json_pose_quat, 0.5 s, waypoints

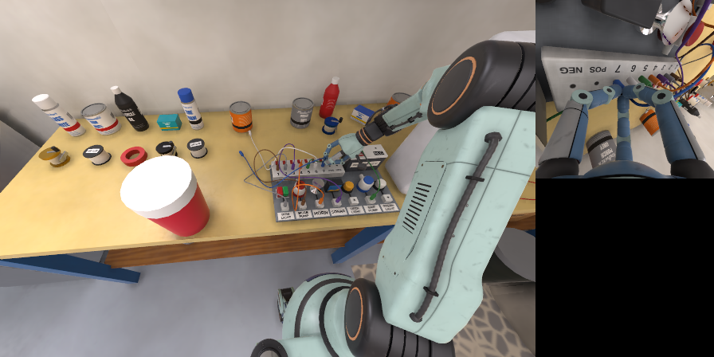R 496 -75 86, 11 57 -82, 23 79 57, 3, tips 0 -14 146, 8 0 142, -7 1 142. Base. Head -5 55. Camera 40 204 639, 57 -5 -82, -9 -100 0
{"arm": {"position": [0.496, -0.075, 0.086], "rotation": [0.015, 0.128, 0.945, 0.302], "gripper": 0.003, "thumb": [0.000, -0.014, 0.146], "index": [0.008, 0.000, 0.142], "middle": [-0.007, 0.001, 0.142]}, "base": [0.000, 0.000, 0.000], "head": [-0.086, 0.958]}

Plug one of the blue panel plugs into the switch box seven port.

{"arm": {"position": [0.495, -0.073, 0.083], "rotation": [0.014, 0.129, 0.945, 0.300], "gripper": 0.007, "thumb": [0.000, -0.017, 0.147], "index": [-0.008, -0.005, 0.133], "middle": [0.009, -0.005, 0.132]}}
